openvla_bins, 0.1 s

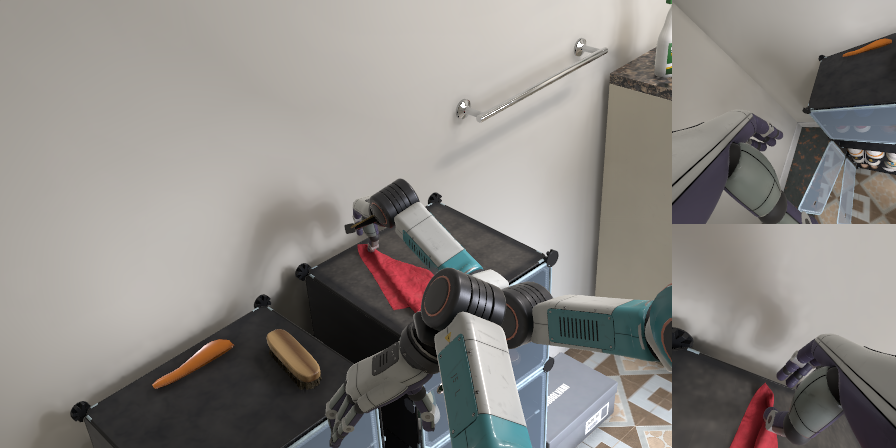R 64 28 1830, 3 69 72, -34 -67 66, 36, tips 15 22 122, 21 73 123, 4 73 123, -13 73 120, -28 75 108. L 58 250 1107, 10 84 54, 99 -6 -11, 93, tips 15 10 122, 21 -103 119, 4 -105 123, -13 -106 119, -28 -102 98. Camera 1057, -10 -84 -54

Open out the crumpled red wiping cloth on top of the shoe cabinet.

130 129 119 123 130 123 150 128 125 128 128 131 128 128 131 128 128 131 128 128 130 127 128 128 128 128 128 128 255 128 128 128 128 128 128 128 128 128 128 128 128 128 128 128
